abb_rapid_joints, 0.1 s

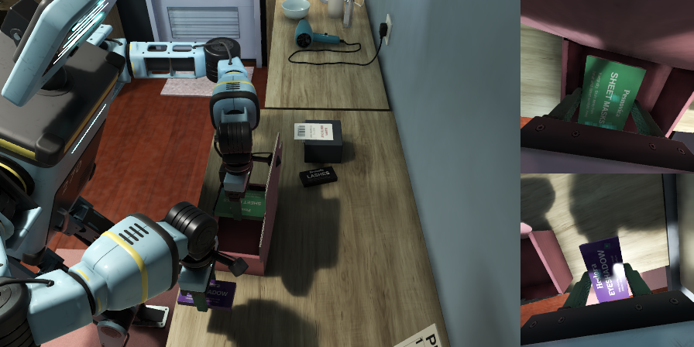R joints 139 49 -117 114 -82 75 -120, 468 -243 121, 1 0 -100, 0 -100 0, 57. L joints 114 19 -92 96 -93 87 -103, 485 35 89, 0 -1 -100, -1 -100 1, 84. Torso joints 398. Base. Camera 677 -683 914, -14 70 -70, 99 16 -3
T_ROB_R: MoveAbsJ [139.0,49.2,-117.0,113.7,-81.6,74.8,-120.1], vmax, fine, tool0;
T_ROB_R: g_MoveTo 57.2;
T_ROB_L: MoveAbsJ [114.3,18.6,-91.5,96.3,-93.4,87.5,-102.8], vmax, fine, tool0;
T_ROB_L: g_MoveTo 84.4;
Set_torso [397.7];
Set_base [0.0,0.0,0.0];

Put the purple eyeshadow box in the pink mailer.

T_ROB_R: MoveAbsJ [139.0,49.3,-117.0,113.8,-81.6,74.8,-120.1], vmax, fine, tool0;
T_ROB_R: g_MoveTo 46.5;
T_ROB_L: MoveAbsJ [110.6,18.1,-93.9,94.7,-97.4,84.1,-103.8], vmax, fine, tool0;
T_ROB_L: g_MoveTo 73.1;
Set_base [0.2,0.0,0.0];
